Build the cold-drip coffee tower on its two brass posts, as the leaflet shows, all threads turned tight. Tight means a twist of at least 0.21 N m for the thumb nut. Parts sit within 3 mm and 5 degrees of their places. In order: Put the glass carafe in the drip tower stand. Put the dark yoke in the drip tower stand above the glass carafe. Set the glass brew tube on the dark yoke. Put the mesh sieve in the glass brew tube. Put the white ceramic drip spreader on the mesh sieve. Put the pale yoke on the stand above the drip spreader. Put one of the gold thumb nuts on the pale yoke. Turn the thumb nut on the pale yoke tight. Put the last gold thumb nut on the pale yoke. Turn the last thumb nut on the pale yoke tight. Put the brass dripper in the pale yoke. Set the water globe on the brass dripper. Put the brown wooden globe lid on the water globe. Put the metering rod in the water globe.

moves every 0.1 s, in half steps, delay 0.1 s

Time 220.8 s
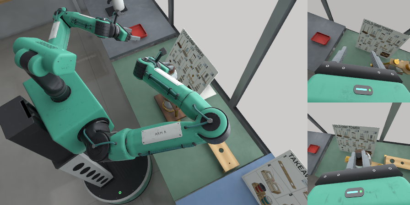C560 R504700413552564556572502431019e532653311 L454703476561564547562500421076e348690503

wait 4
R499498494
hold
hold
hold
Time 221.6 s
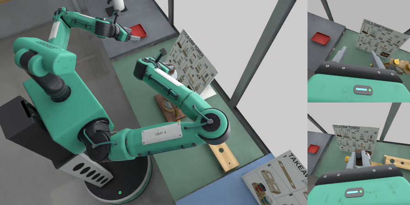C560 R504700413552564557572502431019e533653311 L454703476561564547562500421076e348690503

R498500496499500502519
Re498494499
R500498497500500500500
hold
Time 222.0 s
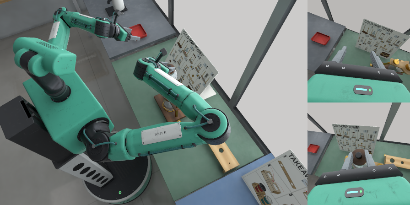C560 R504700413552564556572503431038e532653311 L454703476561564547562500421076e348690503

R495490494
R488472486
R485452474
R481436461
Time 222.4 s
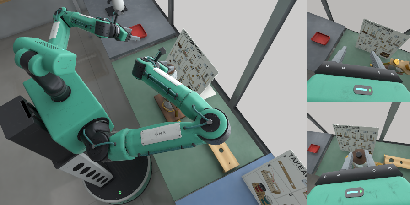C560 R502697411552564557572502431038e532651310 L454703476561564547562500421076e348690503

R485428447
R493428435
R501434431
R503438432
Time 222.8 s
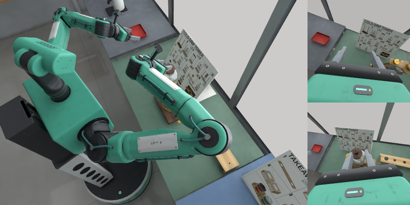C560 R500682400552564557572503431038e529645299 L454703476561564547562499421076e348690503

R500448446498500499500
R500464463
R500478480
R499490492
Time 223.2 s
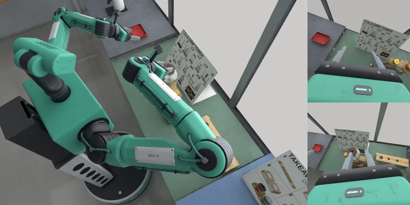C560 R500673390552564557573502431038e527643286 L454703476561564547562500421076e348690503

hold
hold
hold
hold
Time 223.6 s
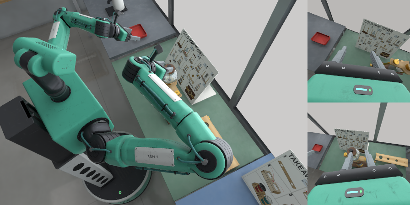C560 R500672389552564556573502431038e526643285 L454703476561564547562500421076e348690503

hold
R500498497
hold
hold
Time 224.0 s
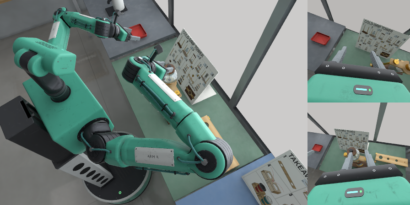C560 R500672389552564556573502431038e526643285 L454703476561564547562500421076e348690503

done
